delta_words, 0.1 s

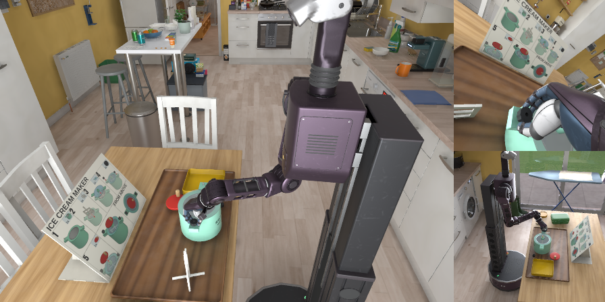R -135 802 737, 0 100 0, -86 0 50, 22, tips 13 20 104, 20 56 106, 5 54 106, -8 34 55, -18 33 49. Base. Camera 956, -1 56 83, 100 2 0

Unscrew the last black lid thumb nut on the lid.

R right 1 ccw 20 close 16t501509498i499493498m500496498r500500497l501500498 B500500500
